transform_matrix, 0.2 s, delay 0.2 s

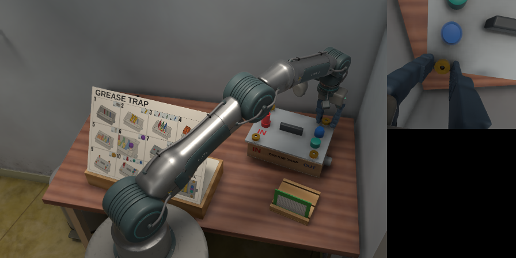R 375 -675 139, 0 0 -100, 71 70 0, 35. Base. Camera -573 -78 1197, 69 -10 -72, -20 -98 -6
matrix: -0.701 0.713 0.000 0.375 0.713 0.701 -0.001 -0.675 -0.001 -0.001 -1.000 0.139; gripper: 0.035
base: 0.000 0.000 0.000

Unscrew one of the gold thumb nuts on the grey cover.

matrix: -0.627 0.779 0.006 0.372 0.779 0.627 -0.002 -0.677 -0.005 0.003 -1.000 0.139; gripper: 0.023
